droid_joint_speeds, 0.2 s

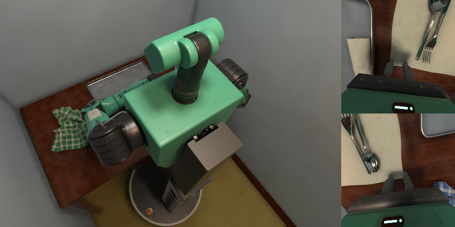R joints -3 36 -16 109 33 -93 -66, 418 -341 837, 0 0 -100, 100 -1 0, 28. L joints 46 1 -89 83 46 -85 -7, 413 -132 838, 0 -1 -100, -100 1 0, 26. Torso joints 809. Base. Camera -197 282 1996, 36 -34 -87, -57 -82 9

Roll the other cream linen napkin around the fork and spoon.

[-0.03, -0.01, -0.02, -0.06, -0.02, 0.08, -0.02, 0.75, -0.03, 0.01, -0.01, -0.08, -0.02, 0.07, -0.05, 0.77, 0.000, 0.000, 0.000, 0.00]
